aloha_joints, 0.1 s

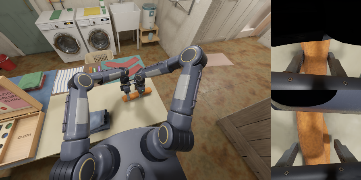R joints 19 50 26 103 -54 45 -54, 468 -167 852, 0 9 -100, 99 12 1, 79. L joints -14 79 25 60 -30 79 -44, 454 -76 847, -43 0 -90, -90 0 43, 52. Torso joints 554. Base. Head -16 56. Camera 42 -21 1556, 54 -16 -83, -28 -96 0
[-0.249, 1.380, 0.434, 1.044, -0.518, 1.383, -0.762, 0.47, 0.328, 0.864, 0.460, 1.790, -0.934, 0.788, -0.947, 0.72, 0.554, 0.000, 0.000, 0.000, -0.282, 0.971]

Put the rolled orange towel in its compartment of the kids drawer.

[-0.249, 1.383, 0.433, 1.043, -0.518, 1.384, -0.762, 0.47, 0.325, 0.891, 0.438, 1.787, -0.957, 0.760, -0.934, 0.72, 0.553, 0.000, 0.000, 0.000, -0.282, 0.971]
